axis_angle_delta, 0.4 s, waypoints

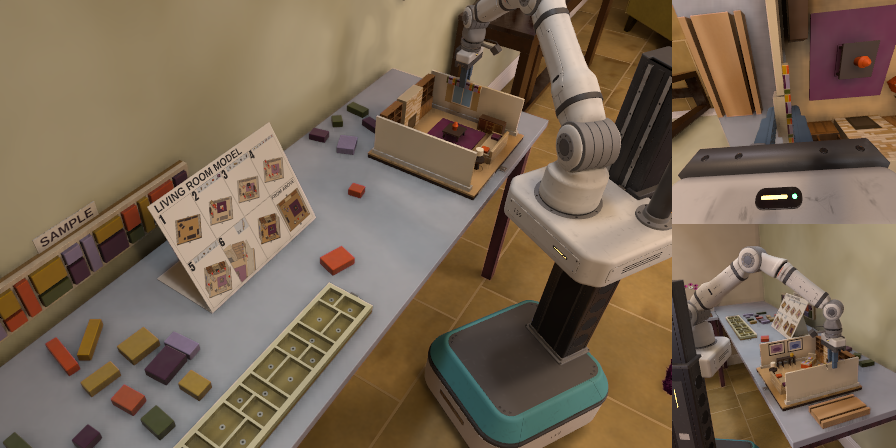R -82 -636 128, 0 0 -100, 87 49 1, 20. Base. Camera 1087 750 1102, -33 -66 -68, -90 44 1

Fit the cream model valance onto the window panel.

position: 0.0 0.0 -0.2; gripper: 3.3
base: 0.0 0.0 0.0
